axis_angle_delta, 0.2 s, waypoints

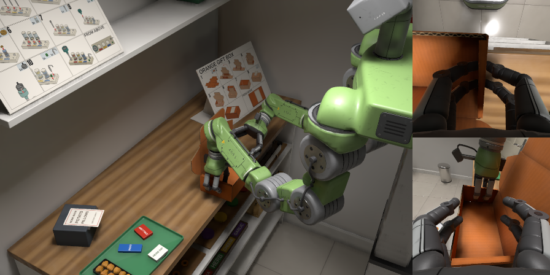R 475 -175 983, 14 93 -35, 97 -7 21, 73, tips 19 -44 147, 18 45 147, -18 44 147, -18 -44 147. L 497 -27 901, 0 0 -100, 0 100 0, 3, tips 18 11 142, 18 -9 141, -18 -9 141, -18 10 142. Base. Camera -57 1054 1961, 40 -72 -57, -88 -48 0

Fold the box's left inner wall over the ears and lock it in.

right position: 0.5 4.2 -0.6; rotation: 0.79 0.61 0.00 9.7; gripper: 7.3; thumb: 0.0 0.0 0.0; index: 0.0 0.0 0.0; middle: 0.0 0.0 0.0; ring: 0.0 0.0 0.0
left position: 0.0 0.0 0.0; gripper: 0.0; thumb: 0.0 -1.6 -0.9; index: 0.0 2.0 -1.0; middle: 0.0 2.0 -1.0; ring: 0.0 -2.9 -2.0
base: 0.0 0.0 0.0
